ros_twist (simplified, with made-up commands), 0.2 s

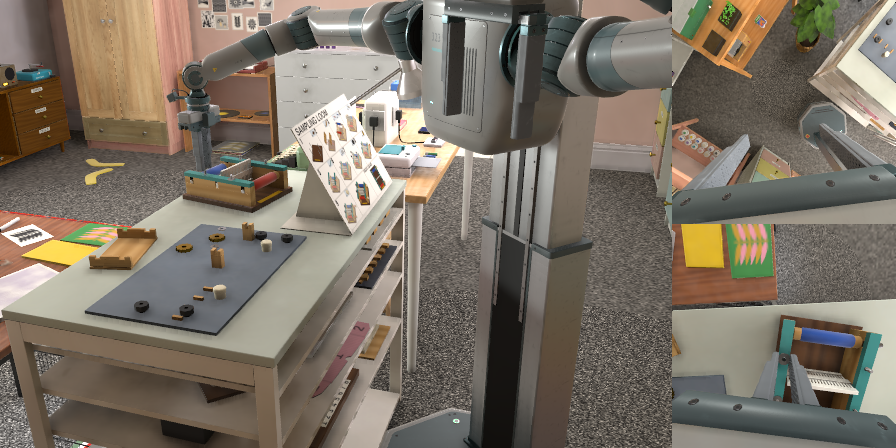R 431 -781 114, 0 0 -100, -83 -55 0, 20. L 384 418 496, 0 0 -100, 0 -100 0, 128. Base. Camera 923 1087 698, -41 -83 -38, -89 45 -2

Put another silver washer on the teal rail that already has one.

right_twist: {linear: {x: -0.001, y: 0.002, z: -0.020}, angular: {x: 0.00, y: 0.00, z: 0.00}}
right_gripper: {position: 0.000}
left_twist: {linear: {x: 0.000, y: 0.000, z: 0.000}, angular: {x: 0.00, y: 0.00, z: 0.00}}
left_gripper: {position: 0.128}
cmd_vel: {linear: {x: 0.000, y: 0.000}, angular: {z: 0.00}}
